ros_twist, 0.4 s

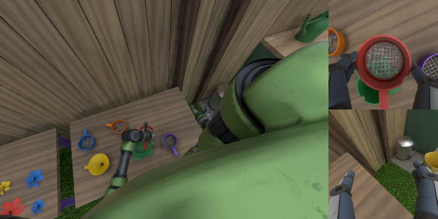R 317 -484 125, 55 -59 -60, -78 -62 -10, 126, tips 0 -75 146, 12 74 147, -12 74 147. L 362 -36 112, 38 -10 -92, -59 -79 -15, 108, tips 0 63 146, 12 -62 147, -12 -62 147. Base. Camera 86 -31 987, 39 -22 -90, -49 -87 0

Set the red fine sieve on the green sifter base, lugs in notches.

right_twist: {linear: {x: 0.000, y: 0.001, z: 0.001}, angular: {x: 0.00, y: 0.00, z: 0.00}}
right_gripper: {position: 0.126}
right_thumb: {thumb_x: 0.000, thumb_y: 0.000, thumb_z: 0.000}
right_index: {index_x: 0.000, index_y: 0.000, index_z: 0.000}
right_middle: {middle_x: 0.000, middle_y: 0.000, middle_z: 0.000}
left_twist: {linear: {x: -0.047, y: 0.071, z: 0.008}, angular: {x: -0.03, y: 0.01, z: -0.69}}
left_gripper: {position: 0.093}
left_thumb: {thumb_x: 0.000, thumb_y: 0.000, thumb_z: 0.000}
left_index: {index_x: 0.000, index_y: 0.000, index_z: 0.000}
left_middle: {middle_x: 0.000, middle_y: 0.000, middle_z: 0.000}
cmd_vel: {linear: {x: 0.000, y: 0.000}, angular: {z: 0.000}}
